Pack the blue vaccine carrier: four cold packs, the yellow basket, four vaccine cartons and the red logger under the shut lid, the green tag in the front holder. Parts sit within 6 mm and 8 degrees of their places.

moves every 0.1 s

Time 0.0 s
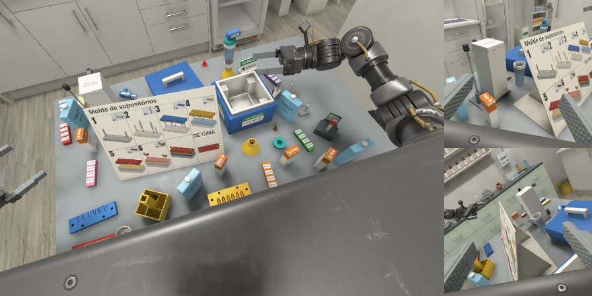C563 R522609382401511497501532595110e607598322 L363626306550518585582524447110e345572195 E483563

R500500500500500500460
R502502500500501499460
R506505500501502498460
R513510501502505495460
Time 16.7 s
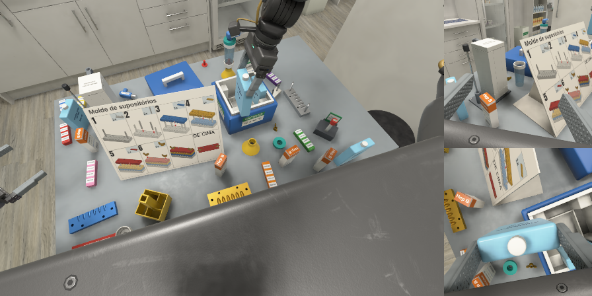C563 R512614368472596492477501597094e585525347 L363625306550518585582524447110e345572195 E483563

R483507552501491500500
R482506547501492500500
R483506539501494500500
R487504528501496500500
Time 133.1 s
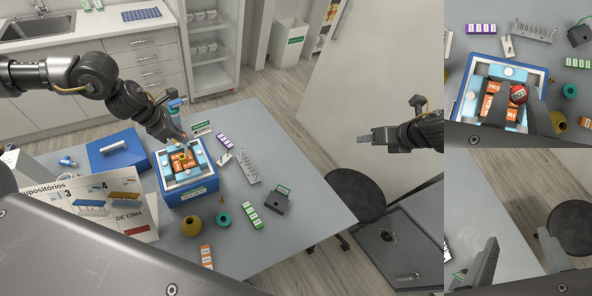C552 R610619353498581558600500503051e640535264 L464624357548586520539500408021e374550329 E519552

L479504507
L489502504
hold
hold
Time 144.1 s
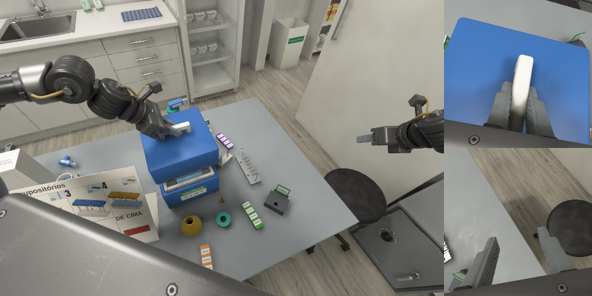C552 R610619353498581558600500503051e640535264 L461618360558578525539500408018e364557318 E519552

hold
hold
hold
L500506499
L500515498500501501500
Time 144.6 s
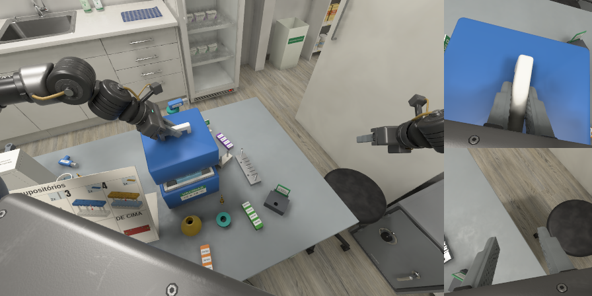C552 R610619353498581558600500503051e640535264 L461620359558578524539500408018e364557319 E519552

L500526498
L500531499
L500530499e502510501
L499525499e503506502
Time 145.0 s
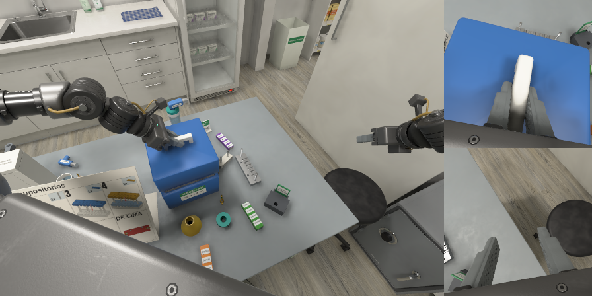C552 R610619353498581558600500503051e640535264 L461633359558578524538500408018e366562319 E519552

L499518499e502506501
L500515499
L501513500
L502513500
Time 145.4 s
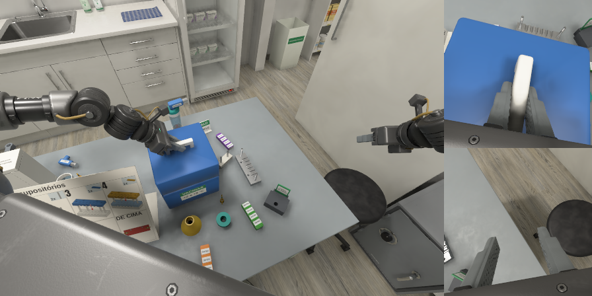C552 R610619353498581558600500503051e640535264 L461638360557578524538500408018e367564320 E519552

L502515500500500501500
L502515501
hold
L503514500
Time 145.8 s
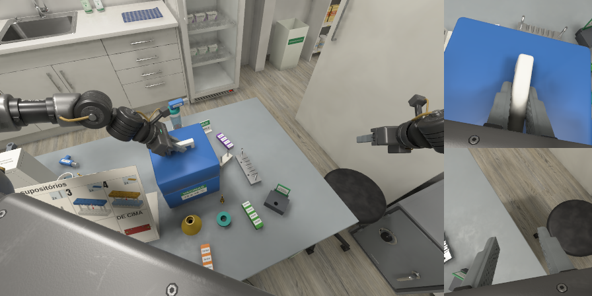C552 R610619353498581558600500503051e640535265 L462640361558578525539500408018e367565321 E519552

L502513500
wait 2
L502510500
L501506500499500501500
L500502499
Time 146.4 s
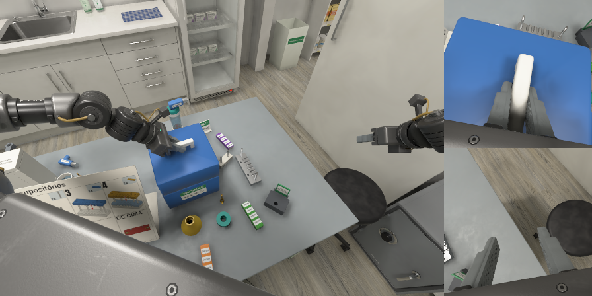C552 R610619353498581558600500503051e640535265 L462639360558578525539500408018e367565320 E519552

L500499499500500500500
L500498499
hold
hold
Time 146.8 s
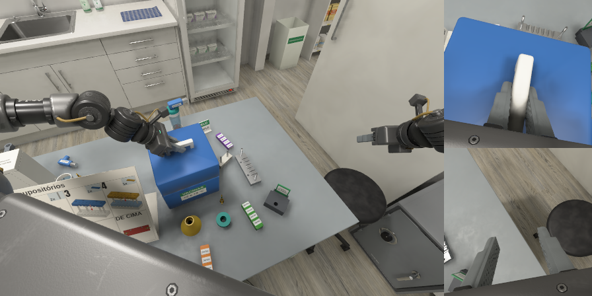C552 R610619353498581558600500503051e640535264 L461639359558578525539500408018e366565319 E519552

hold
hold
hold
L500499499500500500510
L500499499500500500509
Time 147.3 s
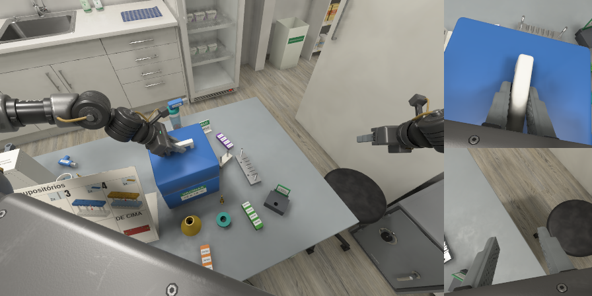C552 R610619353498581558600500503051e640535264 L462639359558578525539500408027e366565319 E519552

hold
hold
hold
hold
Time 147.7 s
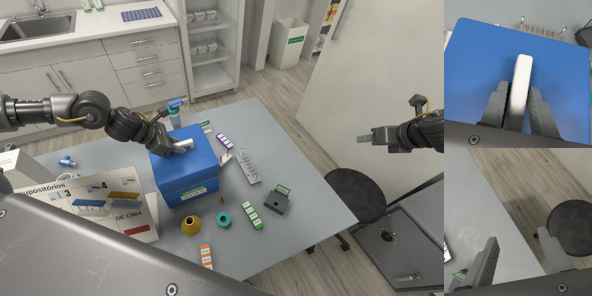C552 R610619353498581558600500503051e640535264 L461639359558578525539500408027e366565319 E519552

hold
L500500500
L500499500
L500493500
L500484500
L502472500500501500500
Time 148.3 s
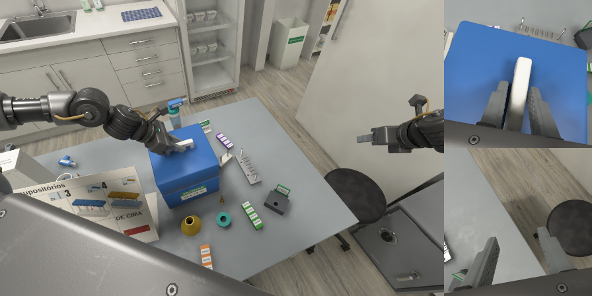C552 R610619353498581558600500503051e640535264 L461636359558578525539500408027e366564319 E519552

L507463498500502500500
L520467496501506499500
L534478494501511497500
L547490492501515496500e527501526
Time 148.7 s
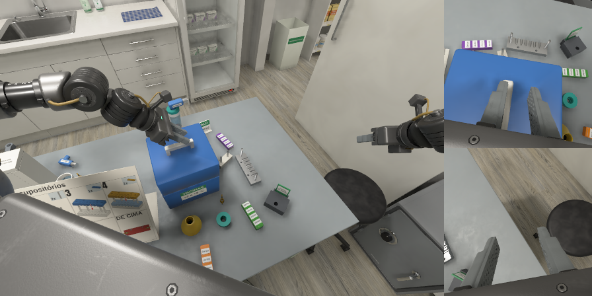C552 R610619353498581558600500503051e640535265 L469624358561576521531501405027e369560323 E519552

L554496491501517495500
L558499490501518495500
L558500488500518495500
L557499488500518494500
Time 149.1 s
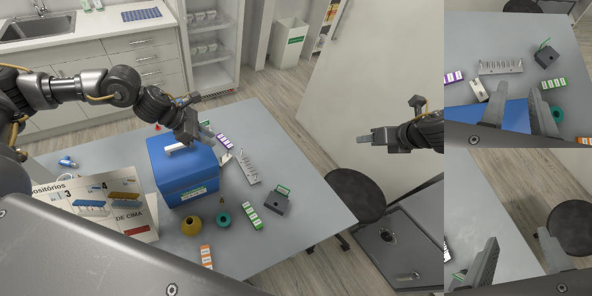C552 R610619353498581558600500503051e640535264 L492623354569572505507500400027e384564335 E519552

L555500489500518494500
L554506489500518494500e548510522
L553514489499518495500
L549524490499517495500
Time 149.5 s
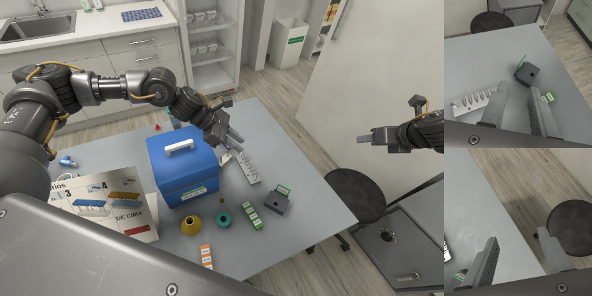C552 R610619353498581558600500503051e640535264 L515626350574566485480500402027e404569345 E519552

L544531490499516495500
L539537491499515496500
L536540492499514496500
L534543492498513496500
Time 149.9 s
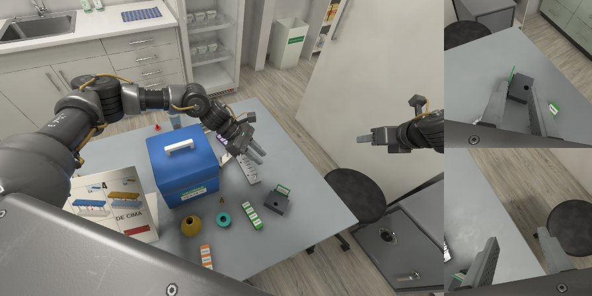C552 R610619353498581558600500503051e640535264 L532640346572561467459500409027e425578348 E519552

L532543492498512497500
L528539494499511498500
L524534495499510498500
L516524497499506498500
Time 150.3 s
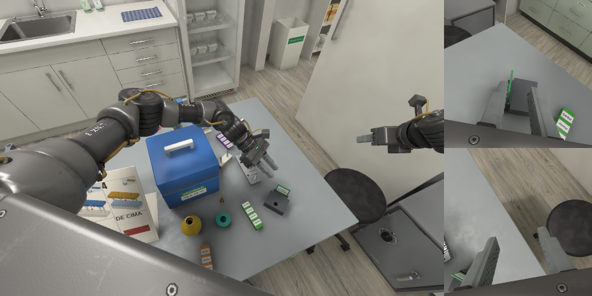C552 R610619353498581558600500503051e640535264 L544656343568557454444500417027e447586345 E519552

L510516497500504499500
L504507499
hold
hold
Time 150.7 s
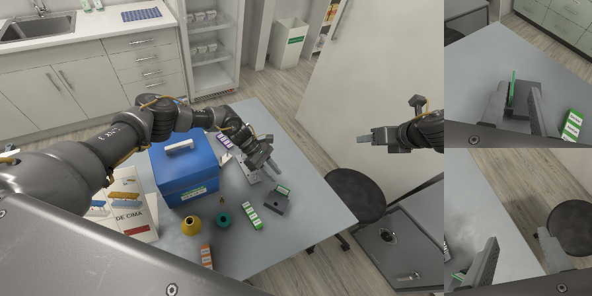C552 R610619353498581558600500503051e640535264 L547661342567556451441500419027e453588343 E519552

hold
hold
L503504499499499500500
L507508496499497501500
L512514493498496502500
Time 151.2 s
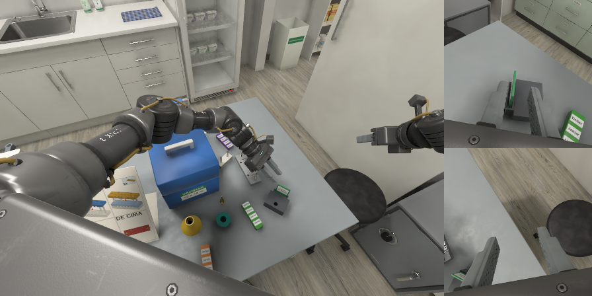C552 R610619353498581558600500503051e640535264 L548662342567556452443499418027e454589343 E519552

L514518492498495502486
L511521493498496501500
L506520496
L502518499500499500500
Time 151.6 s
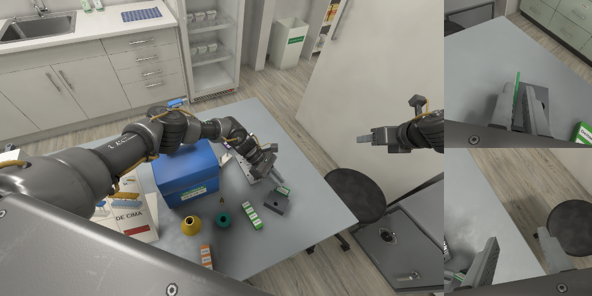C552 R610619353498581558600500503051e640535264 L552670340569556454447496415013e459595339 E519552

L500516500
L499512500
L500508500
hold
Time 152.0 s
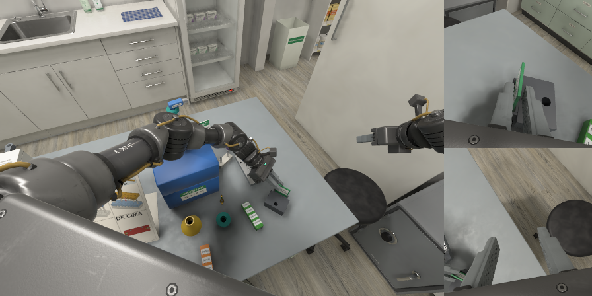C552 R610619353498581558600500503051e640535264 L553675339569556454447496415013e463597336 E519552

hold
hold
L499500500500500500487
hold
hold
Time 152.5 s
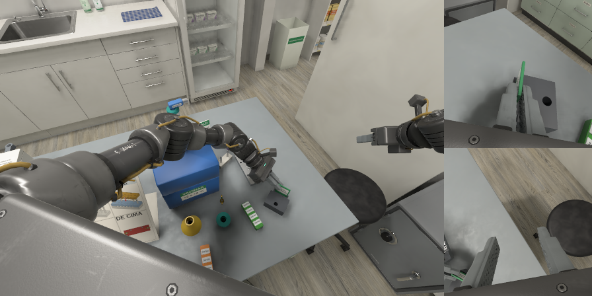C552 R610619353498581558600500503051e640535264 L553676339569556454447496415003e463597336 E519552

hold
hold
hold
L500492500
L500483501
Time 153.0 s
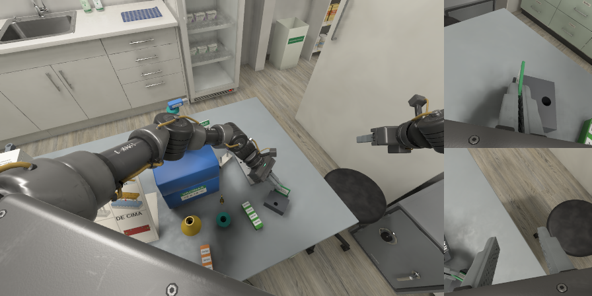C552 R610619353498581558600500503051e640535264 L553675339569556454447496415003e462597336 E519552

L500468501
L499455501
L496447506500499500500
L494447514500498500500
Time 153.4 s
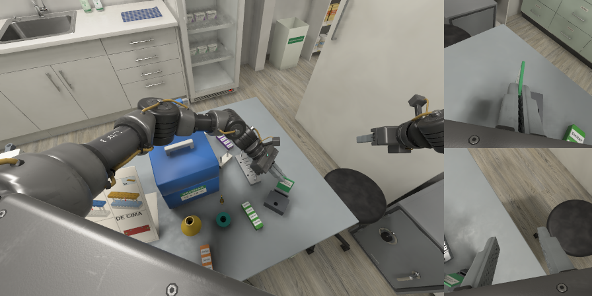C552 R610619353498581558600500503051e640535264 L552658341569557455448496415003e453588343 E519552

L490452524500496500500
L486457533500495499500
L482462539500493499500
L481465542500493499500
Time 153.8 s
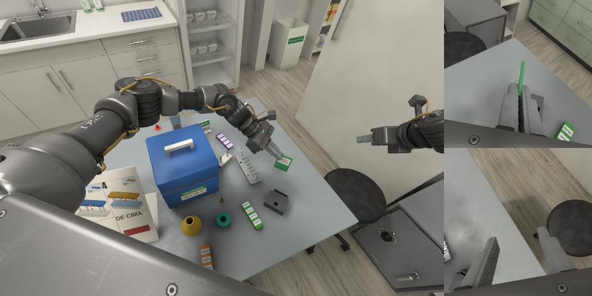C552 R610619353498581558600500503051e640535264 L547640353573556461454497411003e444578348 E519552

L481466543500493500500
L481466543500493500500
L482466543500492500500
L481467543500492500500
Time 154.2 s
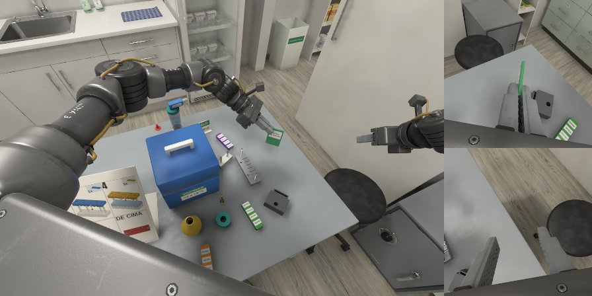C552 R610619353498581558600500503051e640535264 L539626371577556469464497407003e438568351 E519552

L481467543500492500500
L479468542500492500500
L475469541501492500500
L471470540501492500500
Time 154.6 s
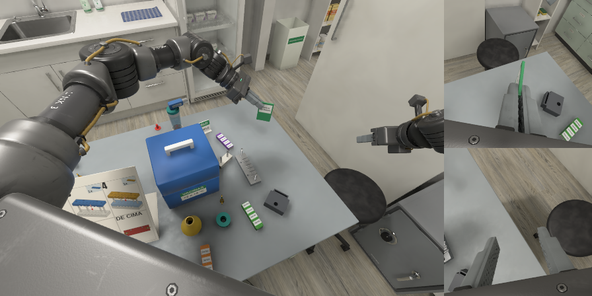C552 R610619353498581558600500503051e640535264 L530613388580556478475497403003e434559352 E519552

L466474537500492500500
L460478535500491500500
L456483530501491500500
L452486527501492500500
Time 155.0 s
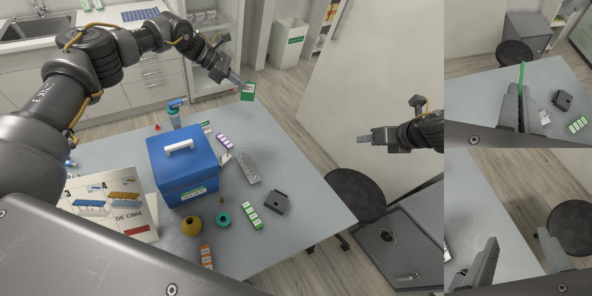C552 R610619353498581558600500503051e640535264 L514603403582556488487498401003e426553352 E519552

L448491522500492500500
L446494518500492500500
L445499514500492500500
L445501511501493500500
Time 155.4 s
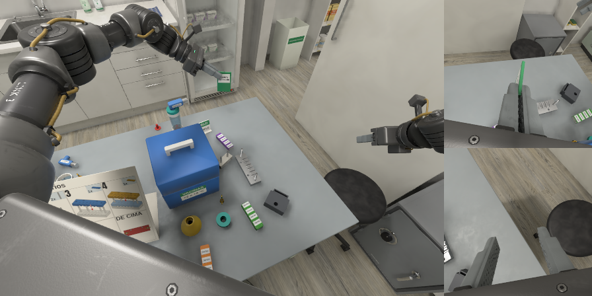C552 R610619353498581558600500503051e640535264 L492600411583556498499498400003e412551349 E519552

L444506507500493500500
L444509504500492500500
L445514498500492500500
L448518493501493500500
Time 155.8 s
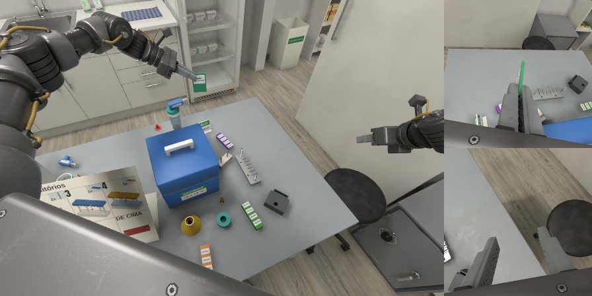C552 R610619353498581558600500503051e640535264 L469604412582556507510499400003e396553343 E519552

L451523488500493500500e459517477
L455527484500494500500e462518474
L458531480500494500500e462518472
L461534476500494500500
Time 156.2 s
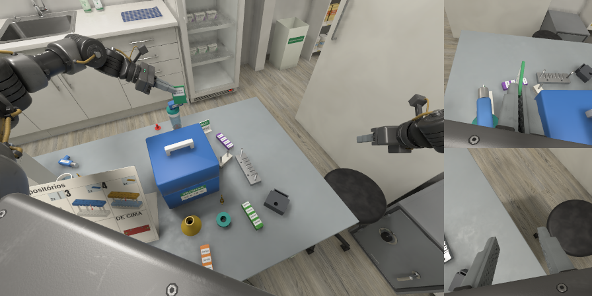C552 R610619353498581558600500503051e640535264 L450615406581556515519499402003e379560332 E519552

L465534473500495499500
L466536471500495500500
L468535472501495500500
L468536472500495500500
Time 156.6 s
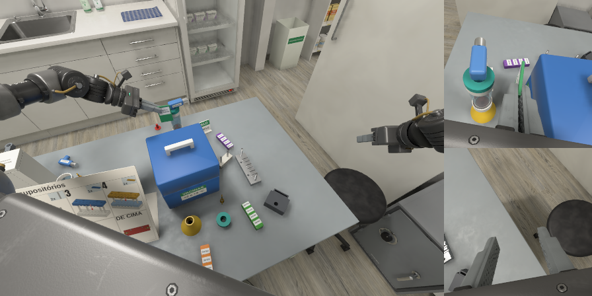C552 R610619353498581558600500503051e640535264 L436629395580556522526500404003e366565319 E519552

L468537472500495500500
L468536472500495500500
L468536472500495500500
L468535472500496500500
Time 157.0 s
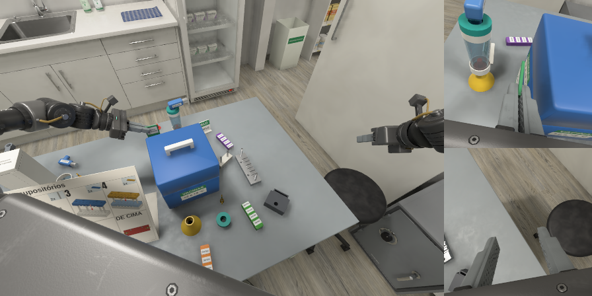C552 R610619353498581558600500503051e640535264 L422645383578556527533499406003e359568309 E519552

L471533474501496500500
L475528478501496500500
L483520484500497500500
L490512491
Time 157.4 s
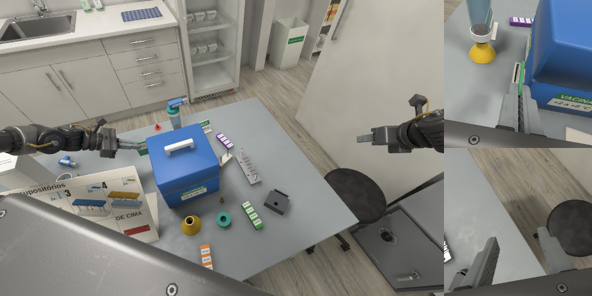C552 R610619353498581558600500503051e640535264 L412656374577556532538500408003e356570303 E519552

L496506496
hold
hold
L500499500
hold
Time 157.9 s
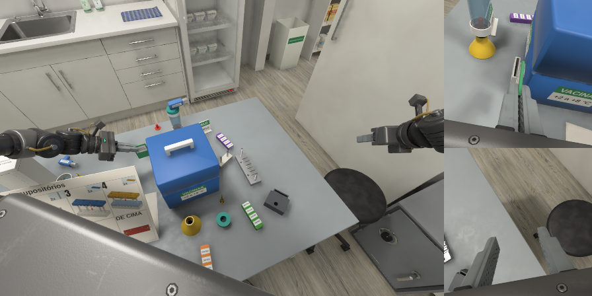C552 R610619353498581558600500503051e640535264 L411658373577556532538500408003e356571303 E519552

L504499502500500499500
L511500505501500497500
L520500509502500493500
L528501512503499491500
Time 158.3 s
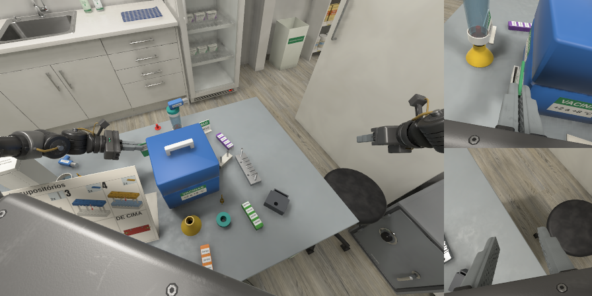C552 R610619353498581558600500503051e640535264 L416658375580550533538499408003e357573305 E519552

L531501514503499490500
L531500514503499490500
L524502510502500492500
L514506506501500495500
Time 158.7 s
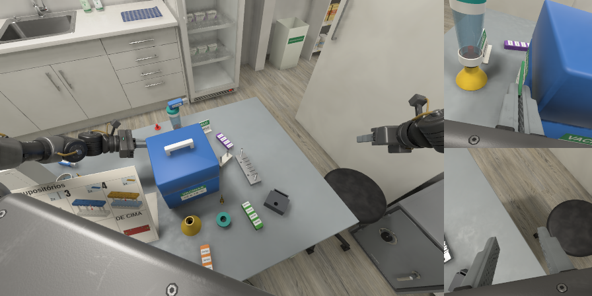C552 R610619353498581558600500503051e640535264 L427658380585539535539498408003e363582308 E519552

L506508502501500497500
L500509499
L497507498500499501500
L497504499
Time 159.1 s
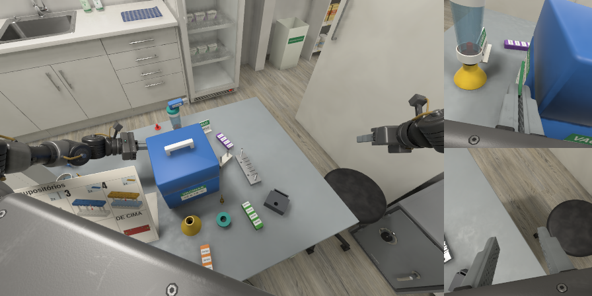C552 R610619353498581558600500503051e640535264 L428662380585538535539498408003e365586309 E519552

L499501499499500503500
L500500500498500503500
L501500500498500504500
L501501500499501504500
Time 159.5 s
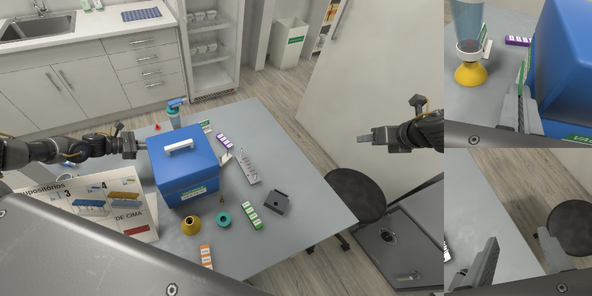C552 R610619353498581558600500503051e640535264 L428662380584543535539498408003e364584309 E519552

L501501500499501504500
L501501500498500503500
L501501500498500503500
L501501500498500504500
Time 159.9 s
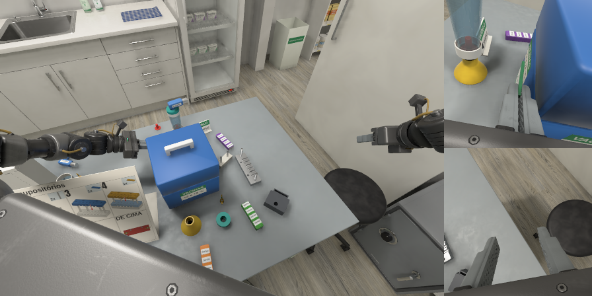C552 R610619353498581558600500503051e640535264 L429662381582547533539497408003e364582310 E519552

L501500501499500504500
L501500500499500504500
L500500501499500503500
L500500501498500503500
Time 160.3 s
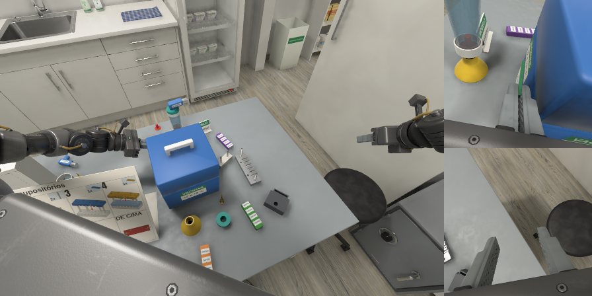C552 R610619353498581558600500503051e640535264 L429663381579551532539498408003e364580311 E519552

L501501500498500504500
L501501500499500504500
L501505500499500503500
L501512500
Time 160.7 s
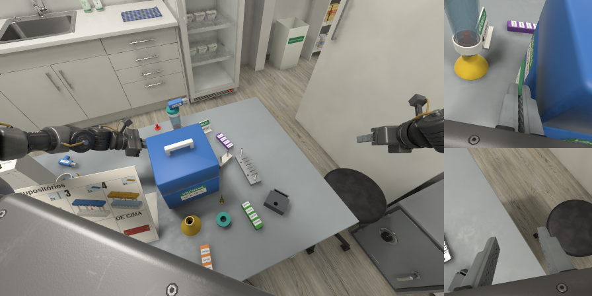C552 R610619353498581558600500503051e640535264 L430664381577556531539498408003e365580312 E519552

L500516500
L501514500
L500508500
hold
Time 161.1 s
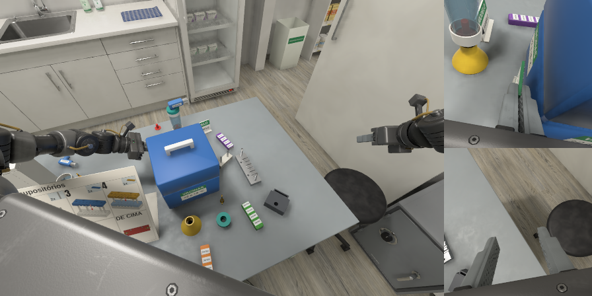C552 R610619353498581558600500503051e640535264 L430669381577556531539498408003e367583313 E519552

hold
hold
hold
L500500502500500500510
L499500503
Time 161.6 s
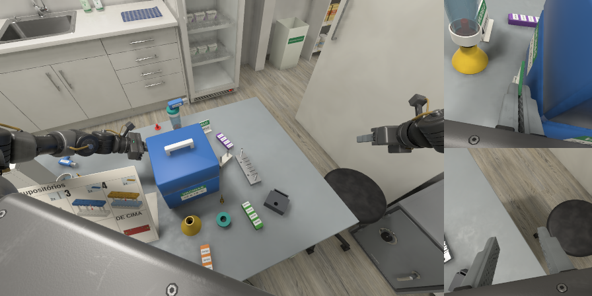C552 R610619353498581558600500503051e640535264 L430669381577556531539498408003e367583313 E519552

hold
L499499500
L495496498
L487491495
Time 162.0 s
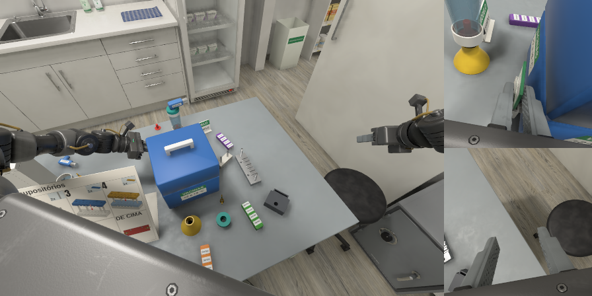C552 R610619353498581558600500503051e640535264 L429668382577556531539498408013e367583313 E519552

L477484492
L469478489
L466474487
L464472486500500500540
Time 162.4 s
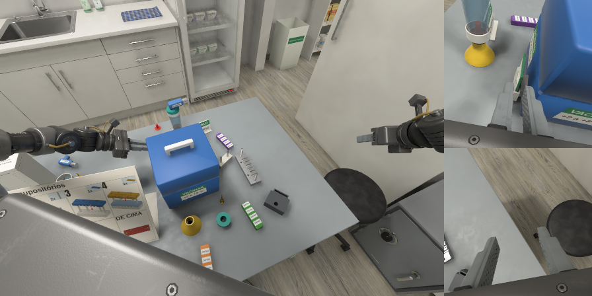C552 R610619353498581558600500503051e640535264 L418660378577556531539498408013e360575307 E519552

L464469485500500500540
L465467483500500500540
L468468482500500500540
L473472484500501500532
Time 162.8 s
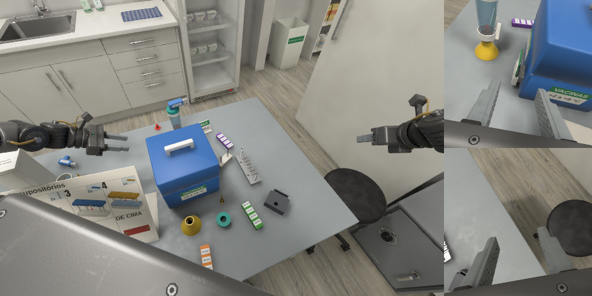C552 R610619353498581558600500503051e640535264 L404647371576556532540498408053e352563298 E519552

L481480489
L489488494500500499500
L495495497
hold
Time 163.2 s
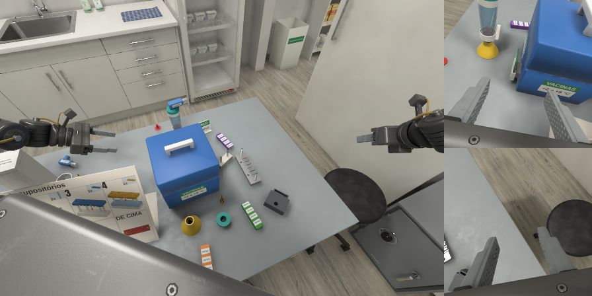C552 R610619353498581558600500503051e640535264 L398641367577556532539498408070e349557294 E519552

hold
hold
hold
hold
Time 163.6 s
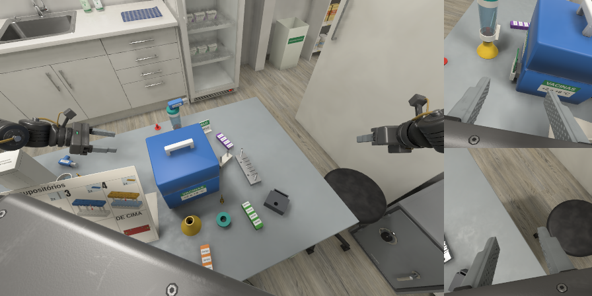C552 R610619353498581558600500503051e640535264 L398641367577556532539498408070e349557294 E519552

hold
hold
hold
hold
